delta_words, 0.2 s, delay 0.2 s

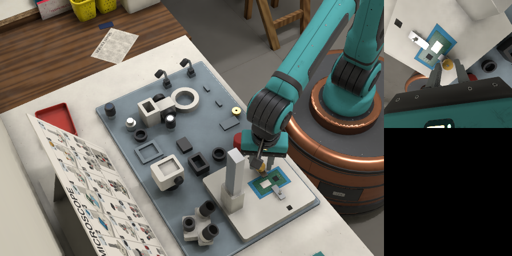R 158 1126 711, 0 100 0, -100 0 10, 33. Camera 1183, -1 80 59, 100 2 0

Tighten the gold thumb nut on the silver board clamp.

R right 0 ccw 44
